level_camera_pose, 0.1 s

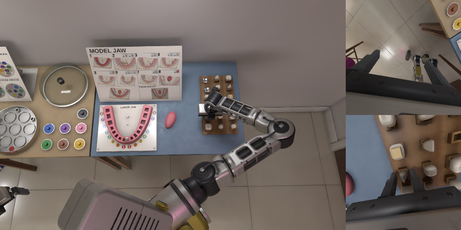R 158 1169 386, 0 100 0, 100 0 2, 32. L -591 948 -10, 0 100 0, 79 0 61, 110. Base. Camera 1207, -1 95 32, 100 1 0
R539792347500600500600500502032 L352737248500600500579500561110 B500500500

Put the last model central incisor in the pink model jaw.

R539792347500600500600500502000
